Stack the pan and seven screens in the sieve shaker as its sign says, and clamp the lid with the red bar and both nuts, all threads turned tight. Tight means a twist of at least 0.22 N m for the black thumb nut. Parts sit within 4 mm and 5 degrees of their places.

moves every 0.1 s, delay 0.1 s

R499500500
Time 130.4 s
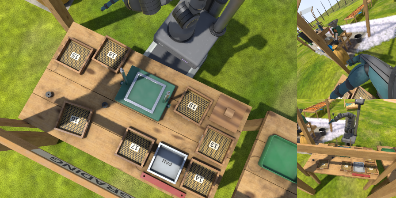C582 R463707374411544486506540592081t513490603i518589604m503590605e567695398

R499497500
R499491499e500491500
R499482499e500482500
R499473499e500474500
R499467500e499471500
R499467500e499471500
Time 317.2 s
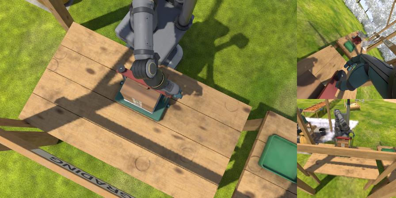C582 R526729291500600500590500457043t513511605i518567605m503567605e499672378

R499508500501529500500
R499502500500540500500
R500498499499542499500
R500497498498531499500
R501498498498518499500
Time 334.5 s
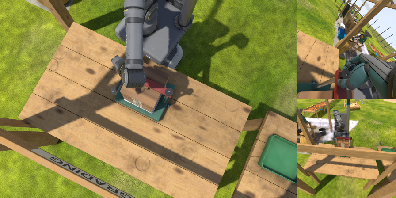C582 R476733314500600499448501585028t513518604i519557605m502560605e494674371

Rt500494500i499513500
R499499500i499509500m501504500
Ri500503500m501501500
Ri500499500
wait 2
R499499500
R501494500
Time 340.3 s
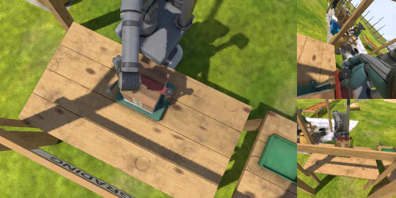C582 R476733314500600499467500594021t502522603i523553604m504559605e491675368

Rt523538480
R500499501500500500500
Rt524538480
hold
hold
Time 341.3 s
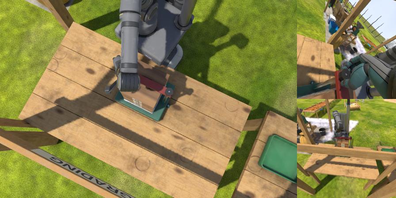C582 R476733315499600500467500595024t502521603i519555605m504559605e491675368

Rt501499500i501501500m500502500
Rt501499500i501502500m500502500
Rt501497500i501503500m500504500
Rt506490500i500511500m500509500
Rt508491501i497512500
Rt508494501i497507500m500504500
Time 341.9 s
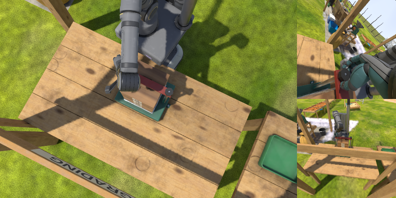C582 R476732315499600500468500595038t505514604i521563605m504566605e491675368

Rt505499501m500499500
Rt503501500
Rt502501500i499499500
R499495500
R500488501
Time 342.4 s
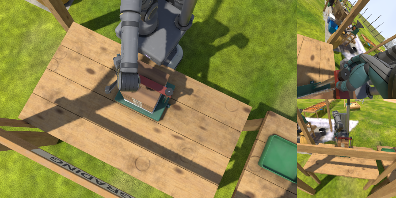C582 R476732315499600500469500595043t512511604i518567605m504567605e491675368

R500486501
hold
hold
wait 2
R499498500500499500500
R499496500501497500500t500497500i500503500m499503500
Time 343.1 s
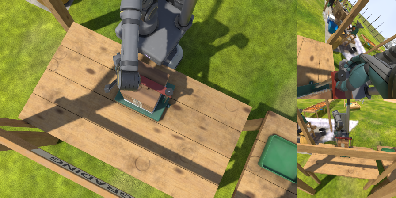C582 R477729315499600500468500595043t512511604i518567605m504567605e492674369

R499494500502494501500t500492500i500509500m499509500
R500493500504491501500t500490500i500511500m500511500
R500492500505487502500
R500492499506483503500e508499499
R500492499507480504500e511499500
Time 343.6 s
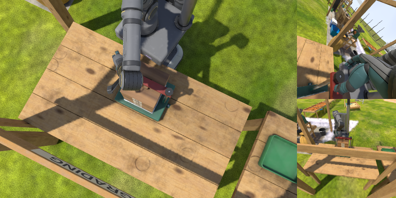C582 R477726315498600504458496591063t512502604i518577605m504577605e493674368

R500492499508479505500
R500493499508479505500
R500493500508479506500
R500494500508479507500
R501495500508480508500
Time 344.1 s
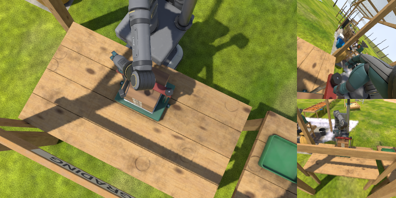C582 R477723315488599513434483573064t512501604i518578605m504578605e496674369

R501497499509482510500
R502498500509483512500
R504497503509484513500
R507495509508484513500
R513490519506483511500
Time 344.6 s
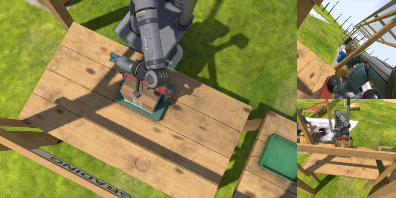C582 R477722315470593520422464551064t512501604i518578605m504578605e499673371

R518486529504482508500
R523482541502482504500
R526480549501483501500e516501570
R525482554500485499500
R522487553500486497500
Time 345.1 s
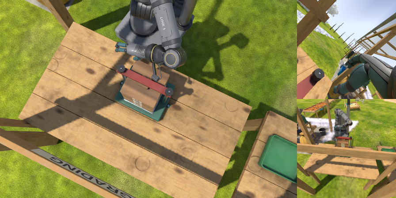C582 R486716329457589514416455529064t512501604i518578605m504578605e506673394

R516495547500488497500
R511502537500490497500
R507507525501492499500e504514535
R503509514501494500500e506510522
R501507506
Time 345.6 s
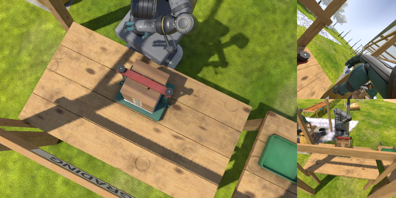C582 R492714345458590507411457516064t512501604i518578605m504578605e506678412

hold
hold
hold
hold
hold
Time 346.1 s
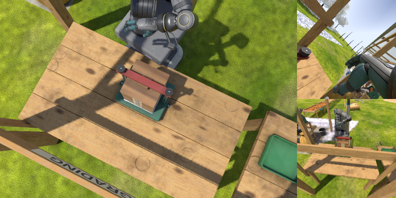C582 R492716346457590507411456513064t512501604i518578605m504578605e508679415

hold
hold
hold
hold
hold
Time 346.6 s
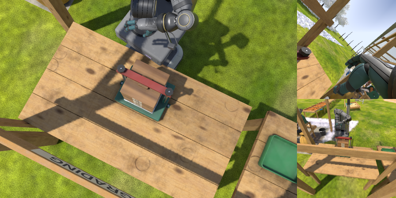C582 R492716346457590507411456513064t512501604i518578605m504578605e508679415

done
